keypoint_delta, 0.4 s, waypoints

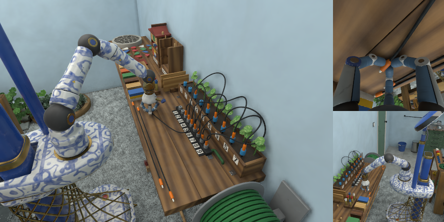R -126 751 971, -5 100 2, -80 -3 -60, 11, tips 0 -16 132, 11 8 130, -9 8 130. Base. Camera 750, -2 61 79, 100 3 0

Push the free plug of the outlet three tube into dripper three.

R502478501492499493507500504t500522484i477485476m522484475 B500500500
